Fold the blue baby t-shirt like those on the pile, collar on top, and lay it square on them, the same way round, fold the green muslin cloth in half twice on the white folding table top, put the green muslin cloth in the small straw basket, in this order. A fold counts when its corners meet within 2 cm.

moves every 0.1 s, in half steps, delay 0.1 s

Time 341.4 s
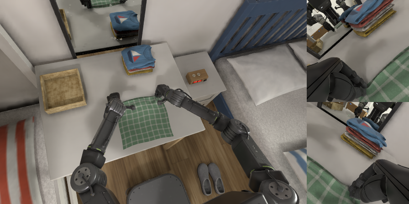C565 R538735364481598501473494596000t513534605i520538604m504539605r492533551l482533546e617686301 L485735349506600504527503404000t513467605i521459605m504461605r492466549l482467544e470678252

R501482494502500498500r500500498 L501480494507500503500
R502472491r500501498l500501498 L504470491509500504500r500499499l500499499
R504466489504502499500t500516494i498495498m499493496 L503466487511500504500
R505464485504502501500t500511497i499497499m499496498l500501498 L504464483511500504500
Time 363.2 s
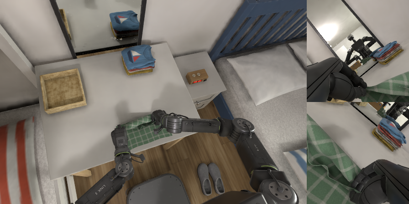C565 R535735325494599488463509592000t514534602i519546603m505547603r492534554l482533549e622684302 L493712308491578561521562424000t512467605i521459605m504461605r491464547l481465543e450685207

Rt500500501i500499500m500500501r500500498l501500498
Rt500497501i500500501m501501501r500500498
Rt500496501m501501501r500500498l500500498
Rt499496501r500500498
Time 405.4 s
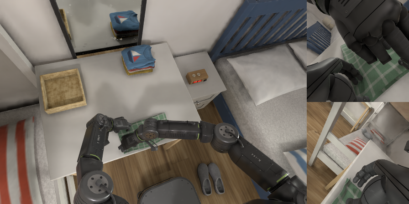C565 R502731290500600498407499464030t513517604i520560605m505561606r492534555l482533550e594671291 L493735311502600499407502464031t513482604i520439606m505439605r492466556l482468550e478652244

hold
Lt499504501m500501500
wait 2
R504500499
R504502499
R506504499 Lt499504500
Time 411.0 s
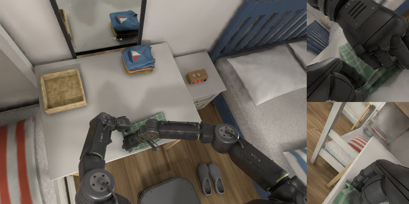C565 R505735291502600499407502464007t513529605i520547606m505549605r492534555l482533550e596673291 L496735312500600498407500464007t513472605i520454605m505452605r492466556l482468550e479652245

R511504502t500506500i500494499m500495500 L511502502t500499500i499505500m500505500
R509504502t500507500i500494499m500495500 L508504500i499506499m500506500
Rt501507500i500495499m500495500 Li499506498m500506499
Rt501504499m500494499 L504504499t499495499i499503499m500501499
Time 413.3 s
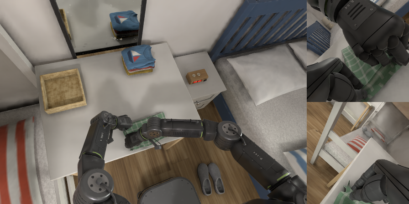C565 R507731292501600499407501464000t511531606i515542605m506542605r492535547l482535543e599672293 L497731313501600498407501464000t513471605i515459605m506461604r491464547l482465543e479649245

R508474500499500504500 L508474500
R508474500499500504500 L508474500
R508478500499500504500 L508476500500500502500e498494500
R508482500 L506482501498500502500e500500498
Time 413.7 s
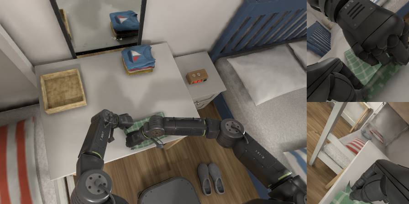C565 R507727292499600498407498464000t511531606i515542605m506542605r491536547l482535543e601670295 L498727313501600498407500464000t513471605i515459605m506461604r491464547l482464543e478646244

R508486500498500502500 L506486501
R506490501498500502500 L504490501498500502500
hold
L504496499
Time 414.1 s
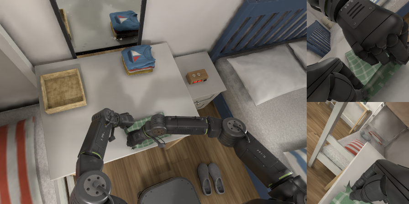C565 R508725292497600497407497464000t511531606i515542605m506542605r491536547l482535543e603670296 L499725313499600497407498463000t513471605i515459605m506461604r491464547l482464543e477645244

hold
hold
R506494499498500502500 L506494501
R510488500497500505500 L511488502500500502500
R517480504497500507500 L517480504499502504500
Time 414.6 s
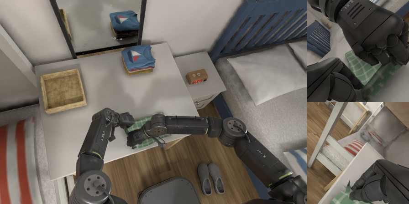C565 R508724292497600497407496464000t511531606i515542605m506542605r491536547l482535543e603670296 L499724314499600497407498464000t513471605i515459605m506461604r491464547l482464543e477645244

R522474507496502511500 L524474507499502506500
R529468510495502515500 L531468511498500509500
R536466514492500518500 L538466514498500511500
R542468515490500521500 L545466517496500511500
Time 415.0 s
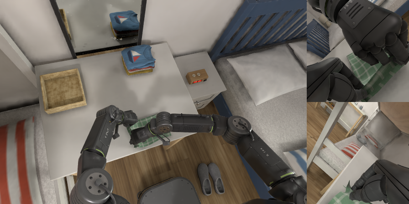C565 R511720294490599495407489465000t511531606i515542605m506542605r491536547l482535543e609670299 L503720315495600497407495464000t513471605i515459605m506461604r491464547l482464543e478641245

R547470518491500523500e566514512 L549470518496500511500e524484525
R550476520491500525500e570518509 L551474519496500509500
R550480520491500525500 L552478521496500509500
R551486519491500525500 L554482521496500509500
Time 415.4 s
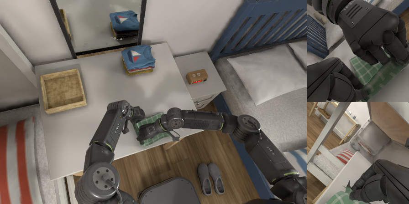C565 R518715297477597490410475465000t511531606i515542605m506542605r491536547l482535543e620672301 L510715318489599494407488464000t513471605i515459605m506461604r491464547l482464543e482637249

R554490521491500523500 L554486523496500511500
R554496521491500525500 L556494522498500511500
R554504521491500525500 L556502520498500511500
R554512521491500525500 L554510521498500509500
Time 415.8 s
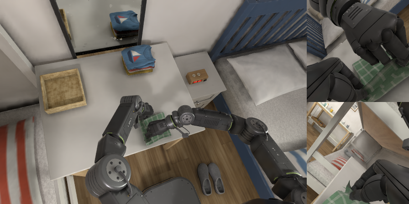C565 R526714301464592485414461467000t511531606i515542605m506542605r491536547l482535543e632678300 L519714323484598492408482465000t513471605i515459605m506461604r491464547l482464543e489634254

R552518521491500523500 L551516519498500509500e545522535
R550524520491500523500 L550520520496500509500e546530533
R549528518491500523500 L549524518498500509500e544536531
R547534516491500523500 L547528518498500511500e545540529
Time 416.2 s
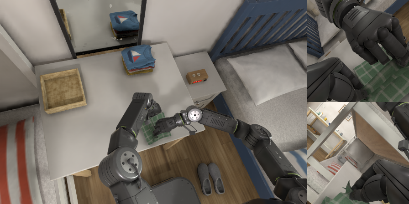C565 R535716304452585480420448469000t511531606i515542605m506542605r491536547l482535543e641685296 L527716326478597490409476465000t513471605i515459605m506461604r491464547l482464543e496636260

R542536515491500523500e517532474 L544532515498500509500e545544525
R536536512492500520500e509534467 L536534512498500509500e539546520
R529534510493500516500 L527532510
R522528505496500511500 L520526506501500504500
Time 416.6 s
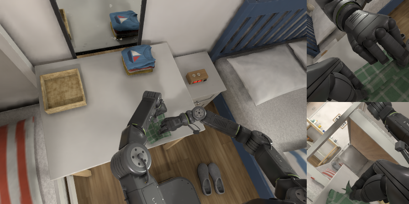C565 R541722307442577476428437472000t511531606i515542605m506542605r491536547l482535543e645692290 L534722329473596488411471466000t513471605i515459605m506461604r491464547l482464543e503642264

R515520503498500509500 L515518503
R508512500 L508510500500500502500
hold
hold
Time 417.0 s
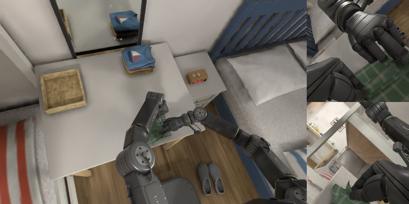C565 R544725308438574474431433473000t511531606i515542605m506542605r491536547l482535543e646696287 L536725330472595488411470466000t513471605i515459605m506461604r491464547l482464543e506646265

hold
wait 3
R499498496 L497498497
hold
hold
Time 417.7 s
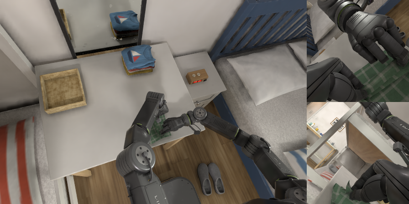C565 R544726308438574474431433474000t511531606i515542605m506542605r491536547l482535543e646696286 L536725330472595488411469466000t513471605i515459605m506461604r491464547l482464543e507646265

hold
R499498496
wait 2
R502502498 L502502498
R504506499498500502500 L504506499
R506510501497500505500 L506510501498500502500
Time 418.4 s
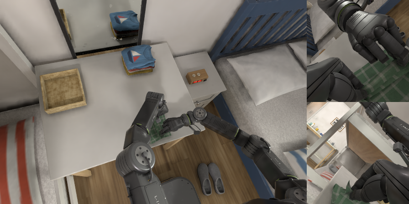C565 R543726308438574474431433473000t511531606i515542605m506542605r491536547l482535543e645696286 L536726330472595488411469466000t513471605i515459605m506461604r491464547l482464543e506646265

R507514503497500507500 L506512501
R509516502497500507500 L508516500499502504500
R511520502497500507500 L508520500
R509520502 L508522500499500504500
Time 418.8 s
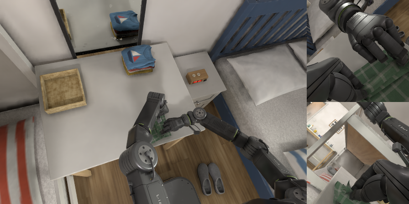C565 R544728308436572473433430475000t511531606i515542605m506542605r491536547l482535543e645697285 L537728331471595487412468466000t513471605i515459605m506461604r491464547l482464543e509648266

R508516500499500504500 L506520501
R504512501 L504516499
R504508499 L502512498500500502500
hold
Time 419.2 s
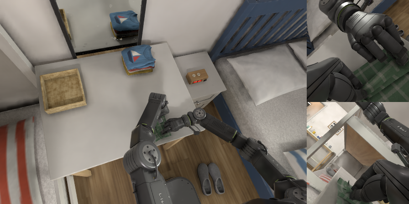C565 R546731309434570472435428475000t511531606i515542605m506542605r491536547l482535543e644699284 L538732331469594486412466466000t513471605i515459605m506461604r491464547l482464543e512651267

R502502498500500500500
hold
L502498498
hold
hold
